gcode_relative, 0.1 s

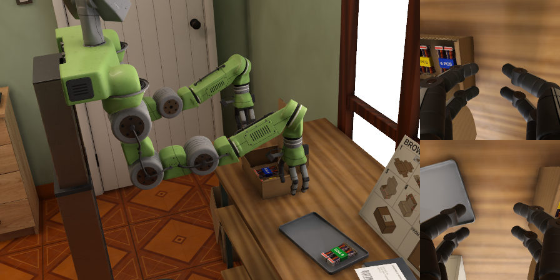R 570 -223 895, 0 0 -100, -1 100 0, 62, tips 18 -39 146, 18 39 146, -18 39 146, -18 -39 146. L 557 190 911, -1 -21 -98, 3 98 -21, 30, tips 19 23 146, 18 -23 147, -18 -23 147, -18 23 146. Base. Camera -29 -1564 1842, 21 86 -46, 96 -28 -8

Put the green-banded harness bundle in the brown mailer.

T1 G91 G1 X2.6 Y-23.5 Z-1.5 A0.0 B-0.2 C1.3 S62.4
T2 G91 G1 X0.1 Y-0.3 Z0.0
